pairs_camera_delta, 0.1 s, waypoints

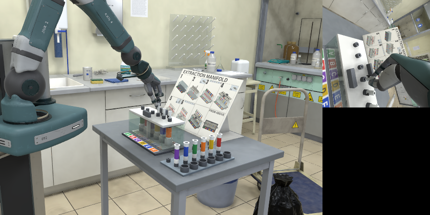R -14 -18 1256, 29 95 9, 45 -22 87, 2, tips 16 33 124, 16 56 126, 7 44 66. Base. Camera 464, 3 -97 -25

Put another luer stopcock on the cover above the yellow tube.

position x=+0 y=+10 z=+3 rotation rx=+0.1 ry=+0.0 rz=-0.1 grip=-2 thumb thumb_x=+0 thumb_y=+4 thumb_z=-1 index index_x=+0 index_y=-5 index_z=-1 middle middle_x=+0 middle_y=+0 middle_z=+0 | base forward=+0 left=+0 turn_left=+0.0
